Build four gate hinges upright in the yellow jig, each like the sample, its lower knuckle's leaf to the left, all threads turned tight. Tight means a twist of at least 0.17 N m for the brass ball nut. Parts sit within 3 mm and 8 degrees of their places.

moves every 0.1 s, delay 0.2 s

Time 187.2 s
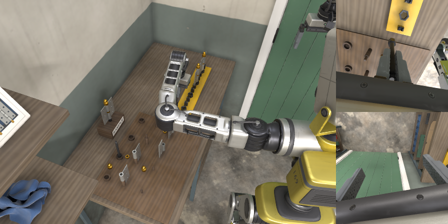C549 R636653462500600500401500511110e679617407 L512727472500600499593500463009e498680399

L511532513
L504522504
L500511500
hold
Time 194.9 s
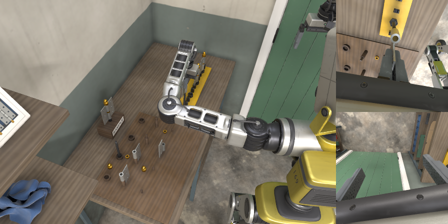C549 R636653462500600500401500511110e679616407 L518717475500600500593500463002e501679407

L500515500
L500522500
L500527500
L500534500
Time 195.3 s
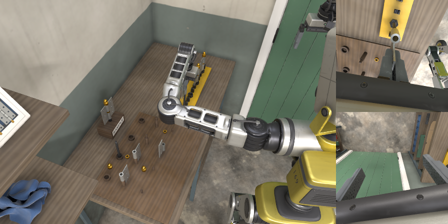C549 R636653462500600500401500511110e679616407 L518722475500600500593500463002e501680406

L500538500
L500536500
L500531500
L500524500
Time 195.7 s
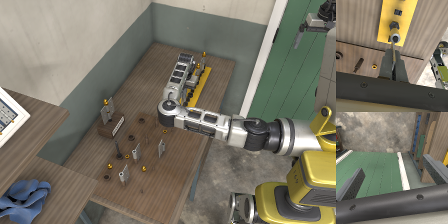C549 R636653462500600500401500511110e679616407 L518736475500600500593500463002e500682405

L500517500
L500508500
hold
hold
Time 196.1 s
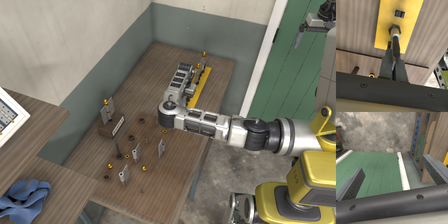C549 R636653462500600500401500511110e679616407 L518747475500600500593500463002e500684406

L500500500
hold
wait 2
L500500500500500500516
hold
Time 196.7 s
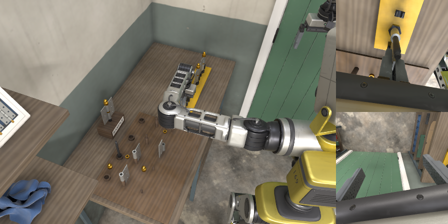C549 R636653462500600500401500511110e679616407 L518747475500600500593500463002e500684406

hold
hold
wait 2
L500492500
L500482500
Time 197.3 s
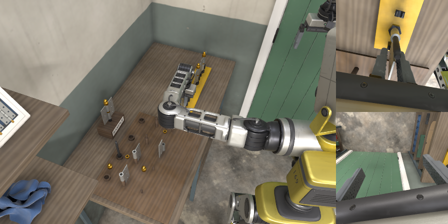C549 R636653462500600500401500511110e679616407 L518747475500600500593500463018e500684406

L500470500
L499464498500503500525
L490473487500514500500
L481489475499526500500
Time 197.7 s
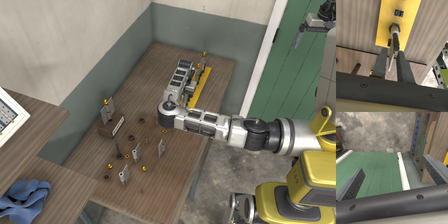C549 R636653462500600500401500511110e679616407 L518740475500600501593500463018e500683405

L475506467499534500500
L473517464500538500500
L472523462500539500500
L472525463500539500500
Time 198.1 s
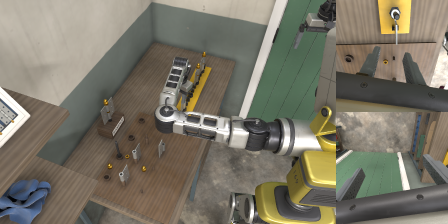C549 R636653462500600500401500511110e679616407 L511734466500600500575500434043e497680395

L475531467500535500500
L480537473500529500500
L488534484499518500500e500500493
L495525493e499505501
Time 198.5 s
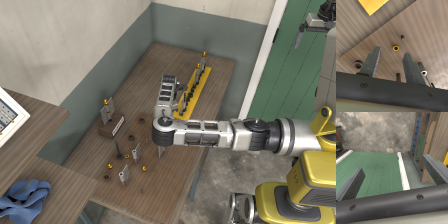C549 R636653462500600500401500511110e679616407 L499745451500600501529501404043e496676380

L499513499500502500500
hold
hold
hold
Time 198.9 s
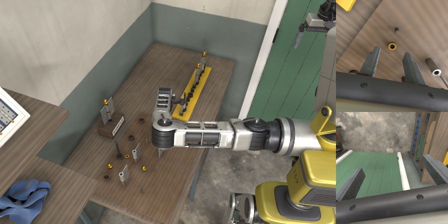C549 R636653462500600500401500511110e679616407 L496756447500600500512500401043e496677379

L500512499500499500500
L500524499
L500525500500499501500
L500520500
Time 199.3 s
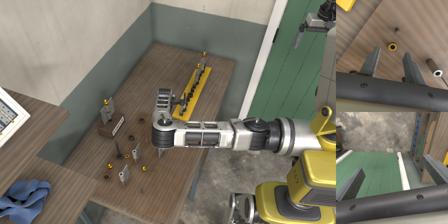C549 R636653462500600500401500511110e679616407 L496758446500600500513500401043e496677379

L500511500
hold
hold
L500499500500500500460
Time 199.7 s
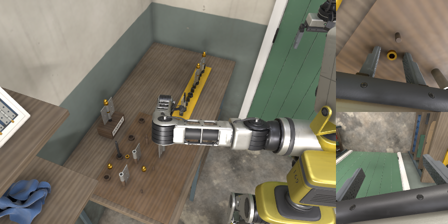C549 R636653462500600500401500511110e679616407 L496767446499600500514500401043e496678383

L500500500500500500460
L500500500500500500471
hold
hold
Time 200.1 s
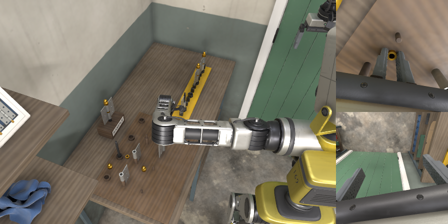C549 R636653462500600500401500511110e679616407 L496767446499600500514500401016e496678382

hold
L500487501
L502471503500499500500
L506455508500494500500
L511446516500488500500
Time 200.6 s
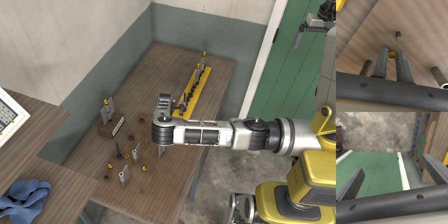C549 R636653462500600500401500511110e679616407 L496763447499600500514500401016e496678382

L519448527500481499500
L527455538500475499500
L532465546500469500500
L534472549500466500500
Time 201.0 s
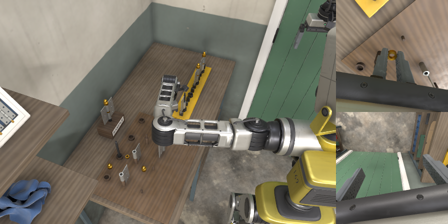C549 R636653462500600500401500511110e679616407 L502742455500600500535500406016e496677382

L533477548500467500500
L530482543500471500500
L521495529500480500500
L510507515500489500500
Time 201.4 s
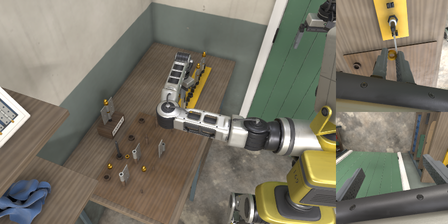C549 R636653462500600500401500511110e679616407 L516730475500600500574500433016e499681403

L503508505
L501503501501499500500
hold
hold
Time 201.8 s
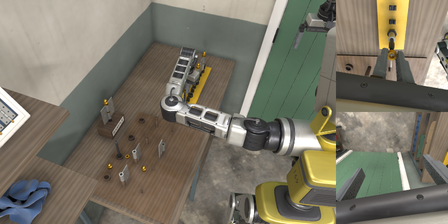C549 R636653462500600500401500511110e679616407 L520731481500600500583500445016e503683412

L499507501
L499514501
L499518500
L500519500
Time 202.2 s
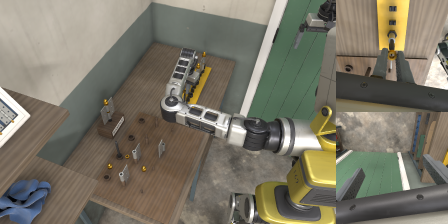C549 R636653462500600500401500511110e679616407 L520733482500600500583500445016e503683412

L500526500
L500531500
L500528500
L500519500
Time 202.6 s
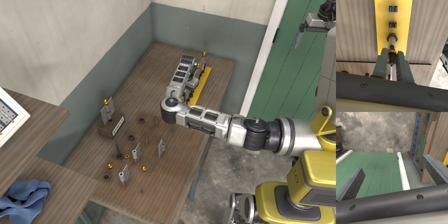C549 R636653462500600500401500511110e679616407 L520743482500600500583500445016e503685412

L500509500
hold
hold
hold
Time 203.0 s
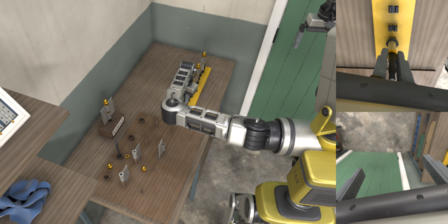C549 R636653462500600500401500511110e679616407 L520749482500600500583500445016e503687412

L500500500
hold
hold
hold
L500501500500500500517
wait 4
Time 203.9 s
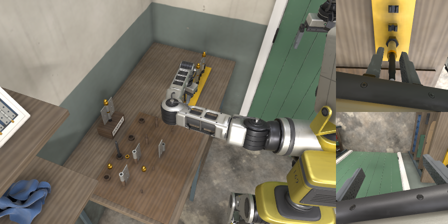C549 R636653462500600500401500511110e679616407 L520749482500600500583500445033e503687412

hold
L500491500
L499481499
L496465495500499500500
L491454488500499500510
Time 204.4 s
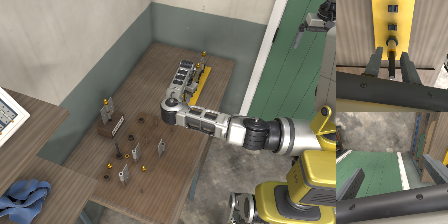C549 R636653462500600500401500511110e679616407 L520747482500600500583500445033e503687412

L481457474500498500500
L472469461499497500500
L465483453499497500500
L463493449500496500500
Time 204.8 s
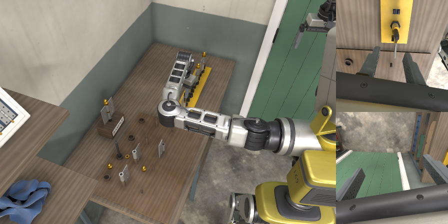C549 R636653462500600500401500511110e679616407 L514730474500600501585501447043e500682405

L462497448500496500500
L462498448499496500500
L462498449499497499500e504489449
L462499449500497499500e507492452
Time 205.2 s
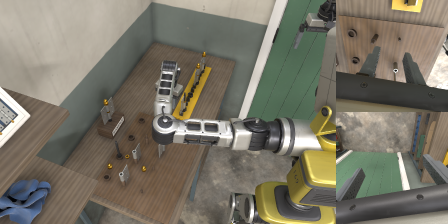C549 R636653462500600500401500511110e679616407 L498726452499600500588501452043e496676382

L462498449500496500500e509495457
L463498449500496500500
L463502449499496500500
L464507451499496500500
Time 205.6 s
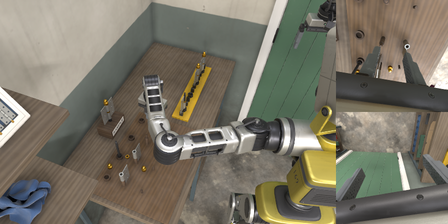C549 R636653462500600500401500511110e679616407 L481726430500600501590500456043e498672362

L471521461500497500500e509501479
L480532473500498501500e505508487
L489531486
L496522495
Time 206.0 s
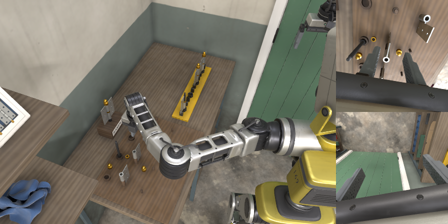C549 R636653462500600500401500511110e679616407 L468732411501600501592500461043e503670349

L500511499
hold
L500500500
hold
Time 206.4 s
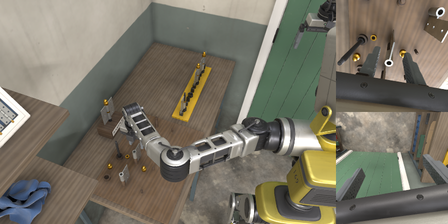C549 R636653462500600500401500511110e679616407 L466740409500600500592500461043e503673348

L500503500
L500516500
L499529501
L499531501500500499500
L500526500
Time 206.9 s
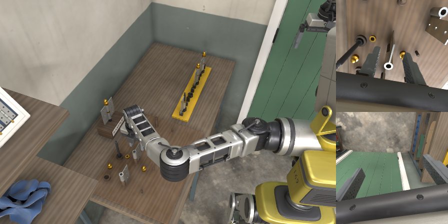C549 R636653462500600500401500511110e679616407 L466744409500600500592500461043e503673348

L500514500500500500500
L500504500
L500500500
L500500500500500500460
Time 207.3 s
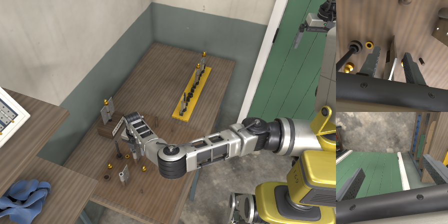C549 R636653462500600500401500511110e679616407 L466753409500600500592500461043e502675351

L500500500500500500460
L500500500500500500460
L500500500500500500487
L500500500
hold
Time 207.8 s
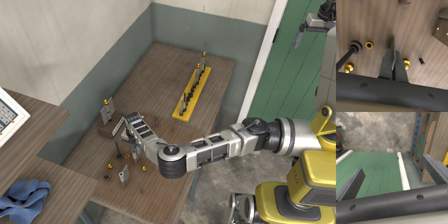C549 R636653462500600500401500511110e679616407 L466753409500600500592500461002e502675351

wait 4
L500485500e502501495
L500468500
L500453500
L502445503
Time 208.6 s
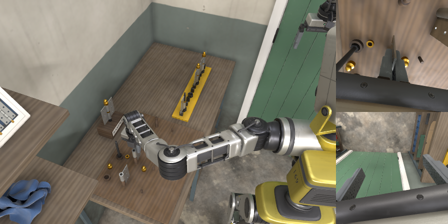C549 R636653462500600500401500511110e679616407 L466749409501600500592500461002e502675350

L512451517e499493504
L524464533e494498514
L533478546e490500524
L537487552e488501532
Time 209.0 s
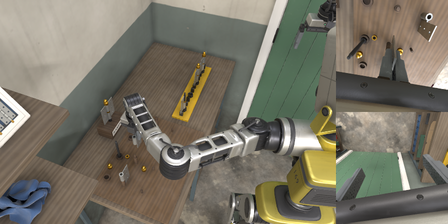C549 R636653462500600500401500511110e679616407 L469728413500600500592500461002e503671349

L539490555e487506540
L539491555
L539491555
L539491554
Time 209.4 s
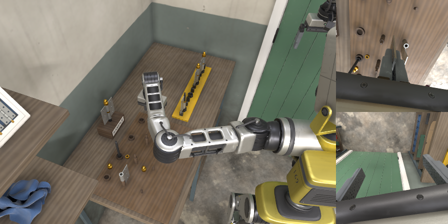C549 R636653462500600500401500511110e679616407 L485722436500600500592500461002e498672363

L538490554
L538491554
L539491555501499501500
L539491554
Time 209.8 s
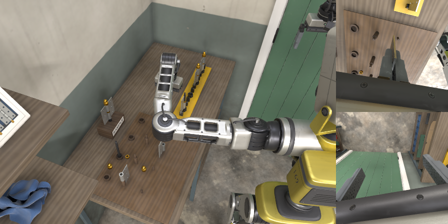C549 R636653462500600500401500511110e679616407 L502718459501600500592499461002e496676386

L537491551500500500500
L533494545e523502550
L522502531
L510509515
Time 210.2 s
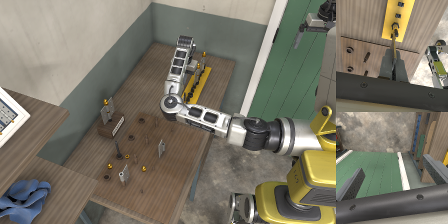C549 R636653462500600500401500511110e679616407 L519715482500600499593499462002e503682412

L503509505
hold
hold
hold
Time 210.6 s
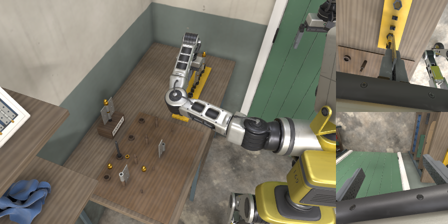C549 R636653462500600500401500511110e679616407 L523717488500600500593500462002e508683421

L500511499
L499523499
L499532499
L500533500
L500528500
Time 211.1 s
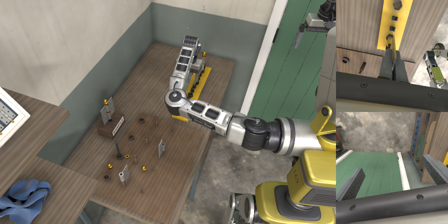C549 R636653462500600500401500511110e679616407 L523722488500600500592500462002e507684420

L500520500
L500517500
L500519500
L500522500
